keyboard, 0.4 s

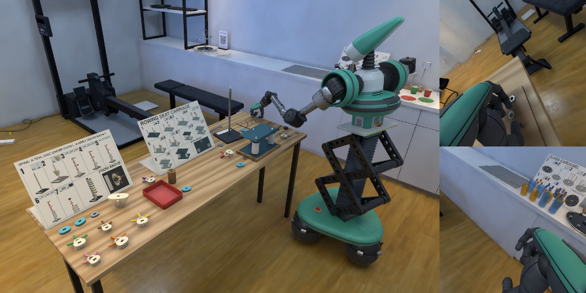R 884 771 2270, -32 94 13, 36 -1 93, 34, tips 16 13 110, 15 80 110, 6 44 74, -10 40 66, -21 39 60. L 273 923 2049, 1 100 -1, 80 -1 -59, 13, tips 18 -27 106, 17 -66 107, 7 -44 74, -10 -40 66, -22 -39 60. Base. Camera 940, 0 49 87, 100 -1 0

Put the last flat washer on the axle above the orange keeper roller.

L> a9 f4 s2 q2
